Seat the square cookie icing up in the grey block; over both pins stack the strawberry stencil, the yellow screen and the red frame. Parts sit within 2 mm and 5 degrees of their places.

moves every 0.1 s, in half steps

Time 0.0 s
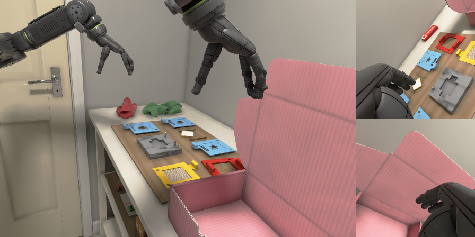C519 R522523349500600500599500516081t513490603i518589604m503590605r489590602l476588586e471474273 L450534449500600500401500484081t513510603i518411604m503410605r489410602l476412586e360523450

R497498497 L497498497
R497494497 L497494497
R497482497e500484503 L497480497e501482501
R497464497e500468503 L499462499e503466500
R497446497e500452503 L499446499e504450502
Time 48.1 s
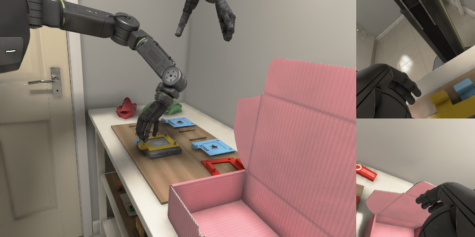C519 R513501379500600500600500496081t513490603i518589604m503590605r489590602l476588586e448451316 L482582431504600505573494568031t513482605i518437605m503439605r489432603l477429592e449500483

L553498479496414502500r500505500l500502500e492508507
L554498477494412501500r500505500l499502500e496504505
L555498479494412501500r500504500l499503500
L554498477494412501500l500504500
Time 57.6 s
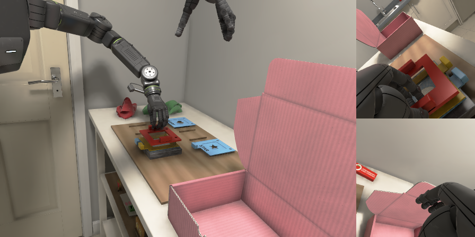C519 R513501379500600500600500496081t513490603i518589604m503590605r489590602l476588586e448452315 L482584459500599490454509588008t513469606i520449603m503448603r489438603l477436592e417501507

L497508498
L497510498
L497510498500500500500
L497510498
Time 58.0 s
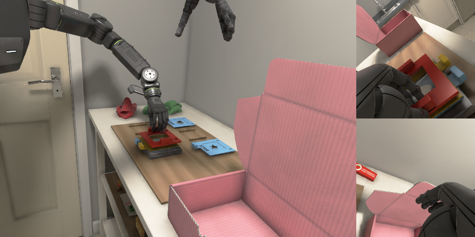C519 R513501380500600500600500496081t513490603i518589604m503590605r489590602l476588586e448452315 L482586459498599489452508587008t513469606i520449603m503449603r489438603l477436592e418502506

L498510499
L500512497
L500512497
L498498499
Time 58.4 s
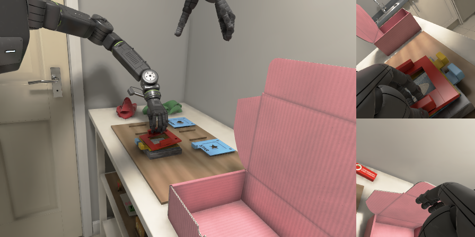C519 R512501379500600500600500496081t513490603i518589604m503590605r489590602l476588586e448452315 L482588459498599489452508587008t513470606i520449603m503449602r489438603l477436592e418502506

L498496499
hold
hold
hold
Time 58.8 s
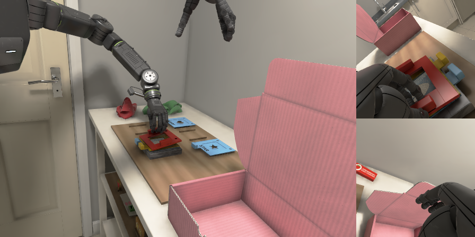C519 R513501380500600500600500496081t513490603i518589604m503590605r489590602l476588586e448452316 L482588459498599489452508587008t513470606i520449603m503449602r489438603l477436592e418502506

hold
hold
L498492499
L498488499498500499500
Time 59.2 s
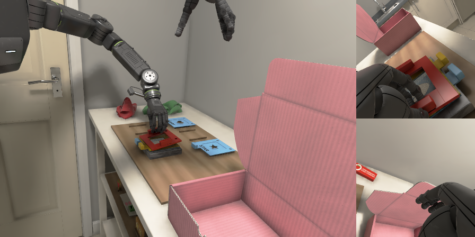C519 R513501379500600500600500496081t513490603i518589604m503590605r489590602l476588586e448452315 L482588459498599490452508587008t512470606i520449603m503449602r489438603l477436592e418502506

L497484500
L497484500497500498500
L496486502497500498500
L494490501497500498500
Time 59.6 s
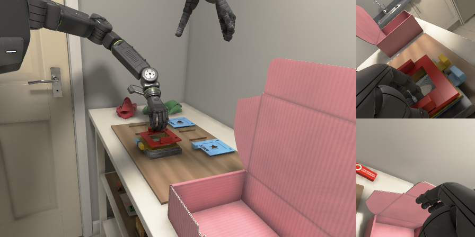C519 R513501380500600500600500496081t513490603i518589604m503590605r489590602l476588586e448452315 L482586459499599488452510587008t512470606i520449603m503449602r489438603l477436592e417502507

hold
hold
hold
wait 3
L498494496
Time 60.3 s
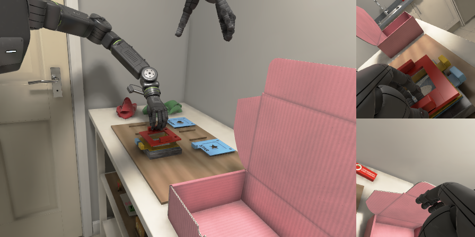C519 R513501379500600500600500496081t513490603i518589604m503590605r489590602l476588586e448452315 L482585460499599488452511587008t512470606i520449603m503449602r489438603l477436592e416502507

hold
hold
hold
hold
L498496499499500504500
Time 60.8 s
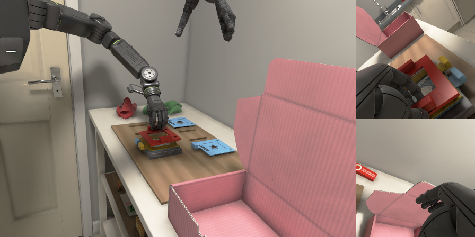C519 R513501379500600500600500496081t513490603i518589604m503590605r489590602l476588586e448452315 L482585459499599488452511587008t512470606i520449603m503449602r489438603l477436592e416501507

L500494500498500509500
L501496498497500510500
L501498498497500508500
L500504497
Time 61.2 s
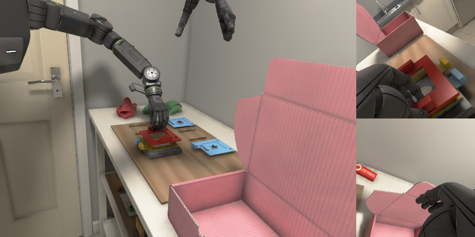C519 R513501379500600500600500496081t513490603i518589604m503590605r489590602l476588586e448452315 L482585460494599487452509587008t512470606i520449603m503449602r489438603l477436592e418502506

L497508498
L497510498
L497510498
L497510498
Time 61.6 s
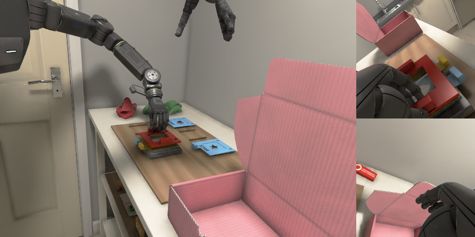C519 R513501380500600500600500496081t513490603i518589604m503590605r489590602l476588586e448452315 L482587459493599486452509587008t512470606i520449603m503449602r489438603l477436592e419503506

L497510498
L498510499500500500500
L498510499
hold
